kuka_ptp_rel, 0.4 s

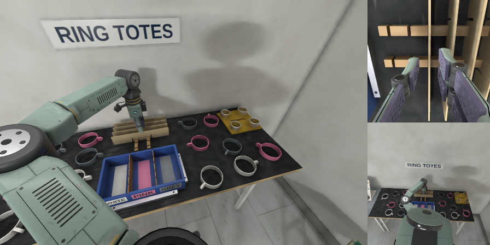R joints -52 107 92 86 73 89 -126, 784 75 88, 0 0 -100, 100 3 0, 26. Torso joints 609. Base. Head -13 40. Camera 239 -19 548, 75 -17 -64, -22 -97 0

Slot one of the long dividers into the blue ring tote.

PTP_REL {A1 0.03, A2 -0.67, A3 0.69, A4 0.38, A5 0.63, A6 -0.80, A7 -0.22}
